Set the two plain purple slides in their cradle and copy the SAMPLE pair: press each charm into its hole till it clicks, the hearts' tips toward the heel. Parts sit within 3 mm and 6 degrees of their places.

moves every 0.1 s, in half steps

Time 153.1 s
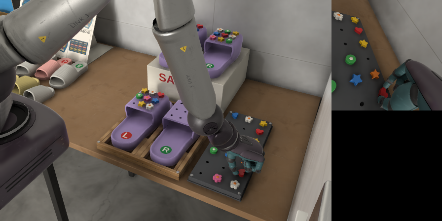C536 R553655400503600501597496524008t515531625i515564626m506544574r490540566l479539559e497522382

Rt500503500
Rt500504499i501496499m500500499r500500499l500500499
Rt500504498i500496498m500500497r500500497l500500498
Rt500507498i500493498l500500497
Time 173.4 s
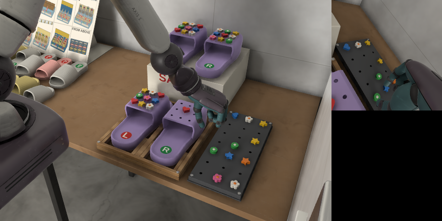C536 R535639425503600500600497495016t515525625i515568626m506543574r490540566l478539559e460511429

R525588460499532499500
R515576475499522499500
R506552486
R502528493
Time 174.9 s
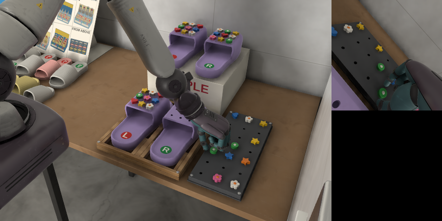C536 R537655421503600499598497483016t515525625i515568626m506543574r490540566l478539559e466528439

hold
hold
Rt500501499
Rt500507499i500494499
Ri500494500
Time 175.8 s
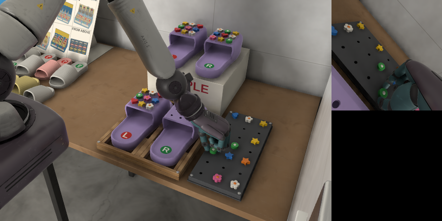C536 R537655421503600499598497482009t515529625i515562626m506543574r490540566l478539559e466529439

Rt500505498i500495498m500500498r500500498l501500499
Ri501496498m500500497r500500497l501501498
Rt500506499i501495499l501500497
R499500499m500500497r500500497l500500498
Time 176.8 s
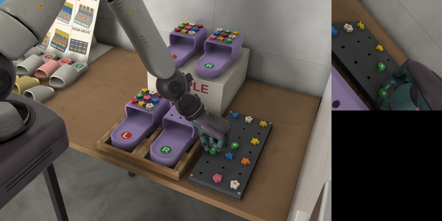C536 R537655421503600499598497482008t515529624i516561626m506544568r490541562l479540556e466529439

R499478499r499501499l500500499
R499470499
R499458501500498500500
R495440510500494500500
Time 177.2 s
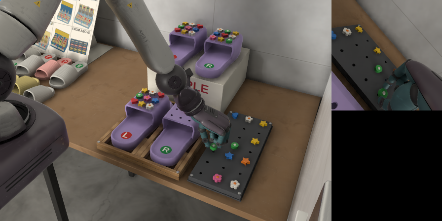C536 R537651421503600499598497483008t515529624i516561626m506544568r490541561l478540555e464525438

R488418522500486500500
R479406542500478500500
R468402560500472500500
R459416582500470500500
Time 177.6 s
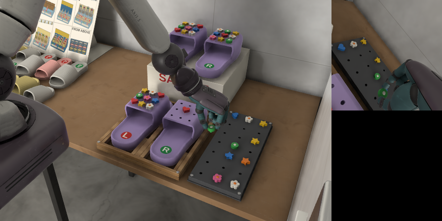C536 R535637427504600499600496493008t515529624i516561626m506544568r490541561l478540555e456513433

R451440600500468500500
R447468610500470500500
R447486610500472500500
R456502590501478501500
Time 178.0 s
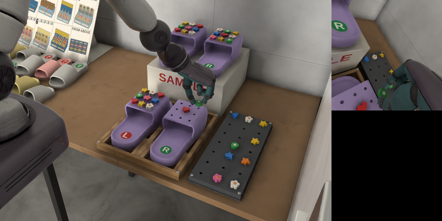C536 R527629442504600500600496508008t515529624i516561626m506544568r490541561l478540555e444509434

R468518560501484501500
R483524532
hold
hold
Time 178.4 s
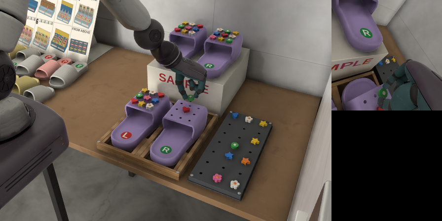C536 R522632453503600500598497517008t515529624i516561626m506544568r490541561l478540555e442511437

R499500499
hold
hold
R501504499
R501510499t501505499
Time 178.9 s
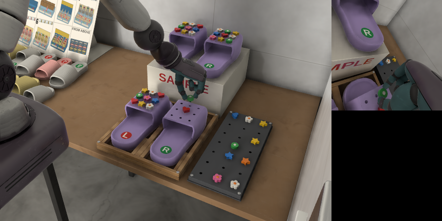C536 R522632453503600500598497517008t515529624i516561626m506544568r490541561l478540555e442511437

R501516499
R500518497
R500516497
R499514499
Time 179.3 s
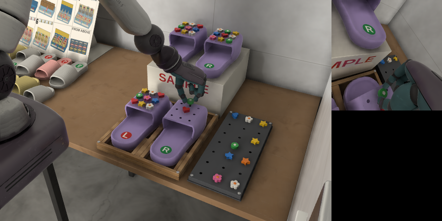C536 R522635453503600500598497517008t515529624i516561626m506544568r490541561l478540555e443513438

R499514499
R499514499
R501512499
R503508497
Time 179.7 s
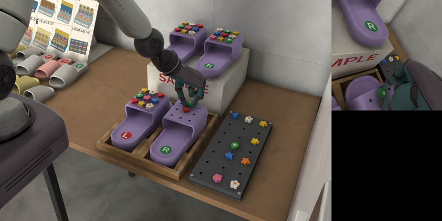C536 R522638453503600500598497517008t515529624i516561626m506544568r490541561l478540555e444514439

R503504497
hold
hold
Rt501504499i500496499
Rt500501500i500499500
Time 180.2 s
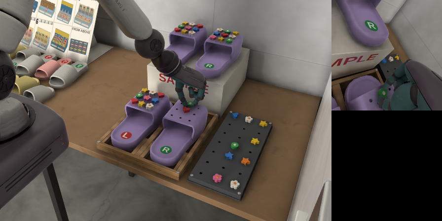C536 R523638453503600500598497517008t515529624i516561626m506544568r490541561l478540555e445515439

Rt500499500i500501500
Rt500497500i500503500
Rt500495500i500505500
Rt500494500i500508500m500500502r500500502l500500502
Rt500498500i500506500m500499503l501499503
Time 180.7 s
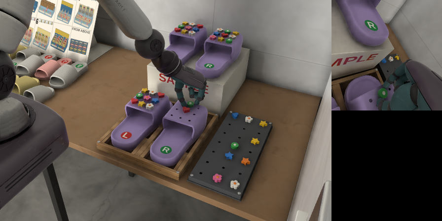C536 R523638453503600500598497517016t515524625i516566626m506544569r490541561l478540555e445515439

Ri499503500m500499504
Rt500502500r500500502l501499503
Rm500500502r500500502l500500502
Rm500501502r500500502
Rl500500501
Rr500499501
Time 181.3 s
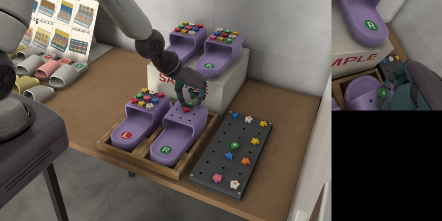C536 R523638453503600500598497517017t515525625i515570626m506543573r490541565l479539559e445515439

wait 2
R500492497
R500484497
R501472499
R507464499500498500500t500499500
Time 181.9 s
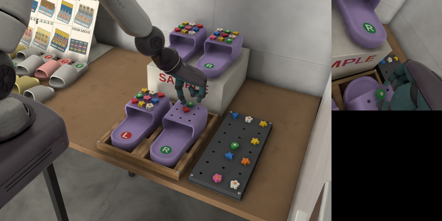C536 R523635453503600500598497517017t515525625i515570626m506543574r490540566l479539560e444513438

R532464503500490500500
R564472504500480500500
R597488505500468500500
R620502506500462500500
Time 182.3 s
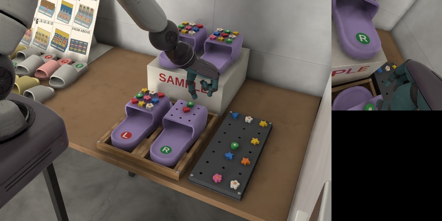C536 R531632454503600500596497526018t515524625i515570626m506543574r490540566l479539560e453510431

R629518506501458499500
R629534506503458500500
R623550506503458500500
R616562507503458500500
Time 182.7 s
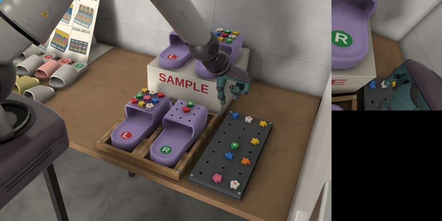C536 R554638456502600500586498551018t515524625i515570626m506543574r490540566l479539560e481516413

R603568505503460500500
R590566503503466500500
R564560501503476497500
R537552498
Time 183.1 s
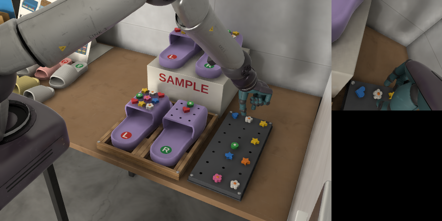C536 R569649456502600501575497566018t515524625i515570626m506543574r490540566l479539560e500533396

R511536500501494499500
hold
hold
hold
hold
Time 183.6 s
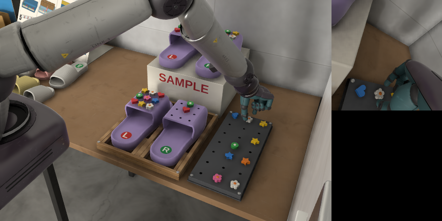C536 R570652456503600502574497567018t515524625i515570626m506543574r490540566l479539560e503538394

hold
hold
R497498500
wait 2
R496502501
R496508501
R496514501
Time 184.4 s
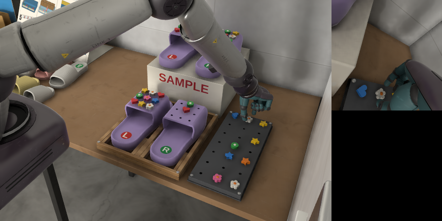C536 R569653457503600502574497567018t515524625i515570626m506543574r490540566l479539560e503539394

R497514500
R497512500
R497508500
hold
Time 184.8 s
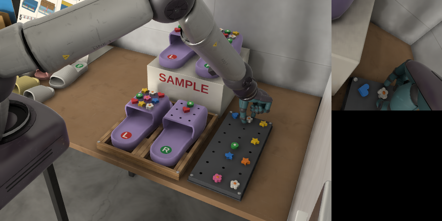C536 R569655457503600502574497567018t515524625i515570626m506543574r490540566l479539560e503540394

hold
Rt500506500i501493500
hold
Ri501492500
Rt500506500i500492500
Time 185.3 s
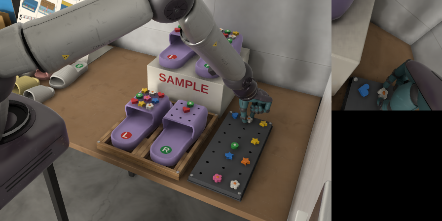C536 R569655457502600502574497567011t515527625i516563626m506543574r490540566l479539560e503540395

Rt500502499i500496499
Rt500505499i500494498m500500498r500500499l500500499
Rt500505498m500500497r500500497l501500497
hold
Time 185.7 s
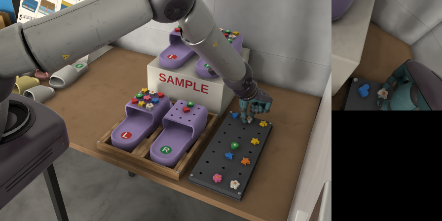C536 R569655457503600502574497567010t515527625i515561626m506544572r490540565l478539559e503541395

Ri501496499m500500497r500500497
Rm500500497r500501498l500501498
hold
hold
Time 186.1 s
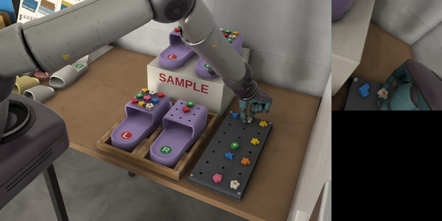C536 R569655457502600502574497567010t515527624i516561626m507544569r490541562l479540556e503541395

R497494497
R497488497
R499480499
R499474499
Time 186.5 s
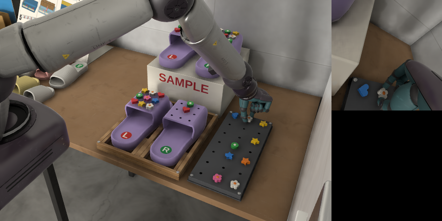C536 R569654457503600502574497567010t515528624i516562626m507544569r490541561l479540555e503539394

R496464498
R493452498
R483428499
R472410499500502500500
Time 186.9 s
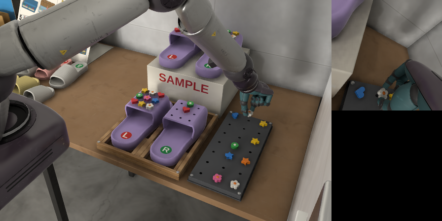C536 R568647456503600502574497567010t515528624i516562626m507544569r490541561l479540555e501534393

R456394500
R436394499500502500500
R411412501
R390438499500502500500
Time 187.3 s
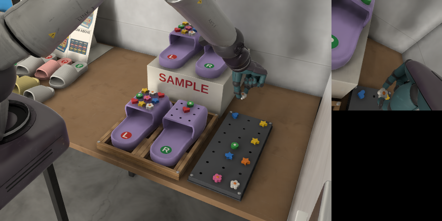C536 R561632457503600502575496566010t515528624i516562626m507544569r490541561l479540555e492518394

R374468500
R367488498
R364502498499502501500
R364508498
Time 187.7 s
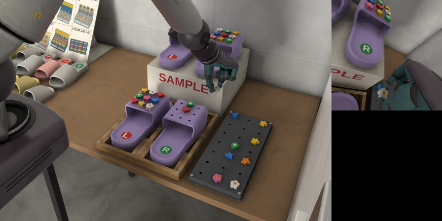C536 R538627457503600502576496565010t515528624i516562626m507544569r490541561l479540555e478506400

R373508498
R385510498500502500500
R417518499
R446526498
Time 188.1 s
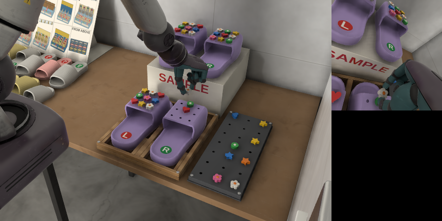C536 R519629457503600502576496565010t515528624i516562626m507544569r490541561l479540555e466501409

R476524498e491510528
R490514498
hold
Rt501505499i500495498r500500499
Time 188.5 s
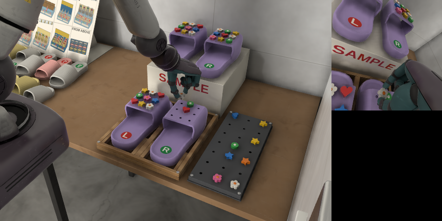C536 R516632457503600502576496564010t515528624i516562626m507544569r490541561l479540555e465502412

hold
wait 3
R500500497
hold
hold
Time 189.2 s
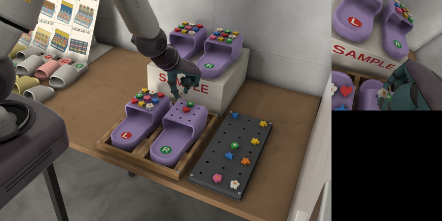C536 R516632457503600502576496564010t515528624i515561625m507544569r490541561l479540555e465502412

hold
R500504497
R500510497500498500500
R500514497
R500516497
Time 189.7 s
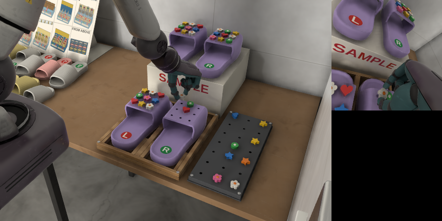C536 R516633457503600502576497565010t515528624i515561625m507544569r490541561l479540555e466503413

R499516499
R499516499
R499514499
R500512497
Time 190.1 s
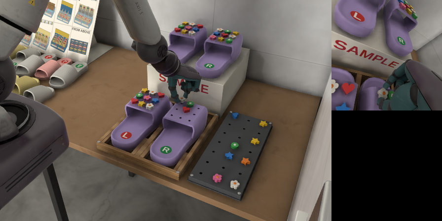C536 R516636457503600502576497565010t515528624i515561625m507544569r490541561l479540555e468505414

R500510497
R499508499
R499506499
hold
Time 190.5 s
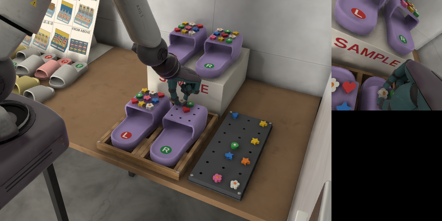C536 R516638457503600502576497565010t515528624i515561625m507544569r490541561l479540555e469506415

hold
hold
Rt501503499i501497499
Rt500501500i500499500
Rt500499500i500501500
